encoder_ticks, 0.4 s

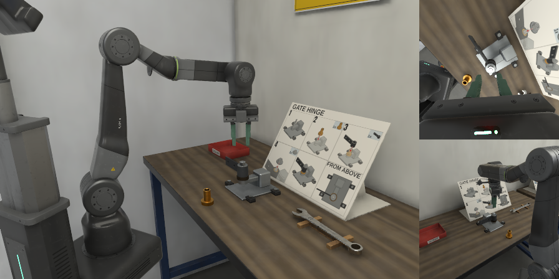R joints 35 21 77 1 82 117, 395 -314 182, 0 1 -100, 47 -88 -1, 34. Torso joints 355. Base. Camera -560 -762 507, 82 49 -29, 50 -87 -5
2448,2282,2926,2056,2986,3376,34,355,0,0,2048

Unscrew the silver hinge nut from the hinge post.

2455,2290,2921,2048,2982,3395,34,355,0,0,2048
